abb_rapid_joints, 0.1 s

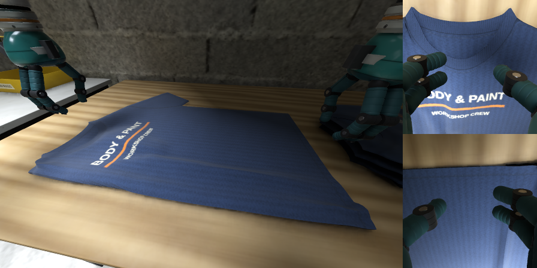R joints 76 67 -73 106 88 -81 -121, 441 -243 106, 0 1 -100, -100 7 0, 49, tips 0 -34 145, 12 32 147, -12 32 146. L joints 70 73 -67 87 -89 82 25, 489 374 107, -1 -1 -100, 100 -7 -1, 49, tips 0 34 145, 12 -32 146, -12 -32 146. Torso joints 486. Base. Head 5 38. Camera 194 7 256, 79 7 -61, 9 -100 0
T_ROB_R: MoveAbsJ [76.4,66.9,-72.8,105.7,88.0,-80.5,-120.9], vmax, fine, tool0;
T_ROB_R: g_MoveTo 49.0;
T_ROB_R: Set_thumb [0.0,-33.9,145.2];
T_ROB_R: Set_index [11.5,32.2,146.6];
T_ROB_R: Set_middle [-11.5,32.2,146.4];
T_ROB_L: MoveAbsJ [70.1,72.6,-66.7,87.1,-89.3,81.8,25.4], vmax, fine, tool0;
T_ROB_L: g_MoveTo 49.1;
T_ROB_L: Set_thumb [0.0,33.9,145.0];
T_ROB_L: Set_index [11.5,-32.2,146.4];
T_ROB_L: Set_middle [-11.5,-32.3,146.3];
Set_torso [486.2];
Set_base [0.0,0.0,0.0];
Set_head [4.9,37.9];

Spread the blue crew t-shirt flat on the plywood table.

T_ROB_R: MoveAbsJ [77.2,63.6,-72.6,98.0,88.2,-81.1,-125.3], vmax, fine, tool0;
T_ROB_R: g_MoveTo 49.2;
T_ROB_R: Set_thumb [0.0,-34.1,145.2];
T_ROB_R: Set_index [11.5,32.3,146.6];
T_ROB_R: Set_middle [-11.5,32.3,146.3];
T_ROB_L: MoveAbsJ [72.3,67.5,-67.1,78.7,-90.4,82.8,22.3], vmax, fine, tool0;
T_ROB_L: g_MoveTo 49.3;
T_ROB_L: Set_thumb [0.0,34.1,145.0];
T_ROB_L: Set_index [11.5,-32.3,146.3];
T_ROB_L: Set_middle [-11.5,-32.4,146.3];
Set_head [4.7,37.9];
